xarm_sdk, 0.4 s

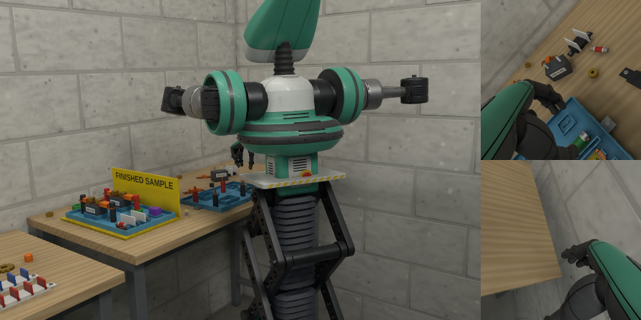R 417 -372 192, 0 0 -100, 98 -17 0, 96, tips 15 -12 123, 21 106 124, 4 106 125, -13 107 122, -28 104 102. L 432 -28 105, 0 -1 -100, -96 -27 1, 53, tips 15 -12 124, 24 -80 125, 6 -81 126, -9 -40 66, -21 -39 59. Base. Camera -1257 651 502, 91 -36 -20, -37 -93 -3
right.set_servo_cartesian([417.3, -372.3, 192.1, -179.9, 0.0, 79.9])
right.set_gripper_position(850)
right.move_thumb(14.9, -12.0, 123.1)
right.move_index(21.1, 105.7, 124.2)
right.move_middle(3.9, 106.3, 125.3)
right.move_ring(-12.5, 106.7, 121.6)
right.move_little(-28.2, 104.4, 102.2)
left.set_servo_cartesian([432.4, -27.6, 105.3, 179.7, -0.6, -74.6])
left.set_gripper_position(473)
left.move_thumb(15.0, -12.4, 124.2)
left.move_index(23.5, -80.4, 124.9)
left.move_middle(6.3, -81.2, 125.5)
left.move_ring(-9.5, -40.1, 65.5)
left.move_little(-20.8, -39.4, 59.4)
base.move(0.0, 0.0, 0.0)

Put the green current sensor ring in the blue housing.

right.set_servo_cartesian([416.9, -372.3, 192.0, -179.8, 0.1, 79.9])
left.set_servo_cartesian([438.0, 74.1, 120.9, 179.6, -0.3, -71.9])
left.set_gripper_position(471)
left.move_index(23.2, -80.4, 124.8)
left.move_little(-21.5, -39.5, 58.9)
base.move(-0.1, 0.1, 0.0)
